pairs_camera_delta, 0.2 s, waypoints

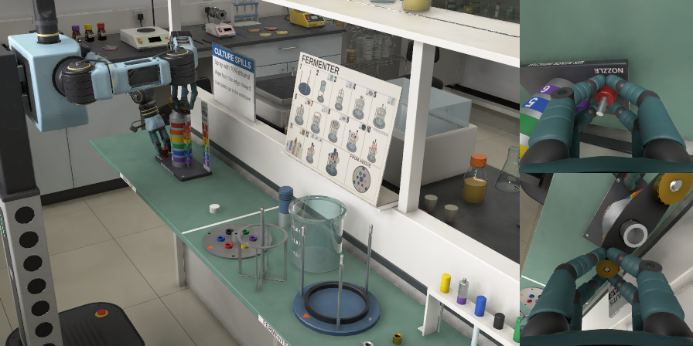R -256 -232 2189, 1 91 40, 41 -37 83, 0, tips 19 -6 132, 19 8 132, -19 8 132, -19 -6 132. L -355 -87 2376, 31 92 24, -33 -14 94, 0, tips 19 7 131, 19 -8 132, -19 -9 131, -19 8 131. Base. Camera 925, 0 -91 -41

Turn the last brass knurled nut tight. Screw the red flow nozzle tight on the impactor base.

R: position x=+1 y=+0 z=+0 rotation rx=+0.0 ry=+33.4 rz=+14.8 thumb thumb_x=+0 thumb_y=+19 thumb_z=-11 index index_x=+0 index_y=-26 index_z=-16 middle middle_x=+0 middle_y=-27 middle_z=-16 ring ring_x=+0 ring_y=+26 ring_z=-16 | L: position x=+0 y=+0 z=+0 rotation rx=+11.3 ry=+33.3 rz=+8.6 thumb thumb_x=+0 thumb_y=-2 thumb_z=+0 index index_x=+0 index_y=+3 index_z=+0 middle middle_x=+0 middle_y=+5 middle_z=+0 ring ring_x=+0 ring_y=+0 ring_z=-1 | base forward=+0 left=+0 turn_left=+0.0
